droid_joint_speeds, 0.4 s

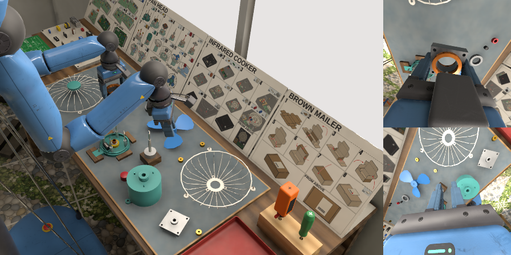R joints 14 3 122 0 -114 -150, 450 -306 262, 19 -5 -98, -68 -73 -9, 22. L joints -18 9 91 0 -100 106, 476 89 137, 0 0 -100, 100 -4 0, 72. Torso joints 806. Base. Camera -72 -1022 1131, 46 55 -70, 78 -62 3

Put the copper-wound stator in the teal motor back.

[0.00, 0.00, 0.00, 0.00, 0.00, 0.00, 0.77, -0.55, -0.11, 0.14, -0.01, -0.04, 0.56, 0.34, 0.000, 0.000, 0.000, 0.000]
